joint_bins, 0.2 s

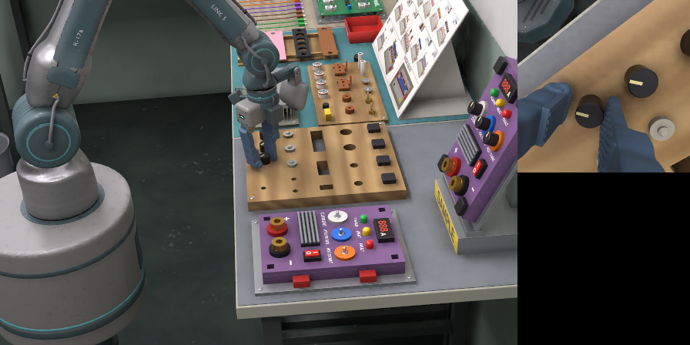R joints 2 23 122 1 33 67, 482 -14 836, 3 1 -100, 93 35 3, 31. Torso joints 87. Base. Camera 1 -1546 1827, 24 81 -54, 94 -33 -7

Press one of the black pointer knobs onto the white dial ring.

128 128 128 128 128 127 36 128 128 128 128
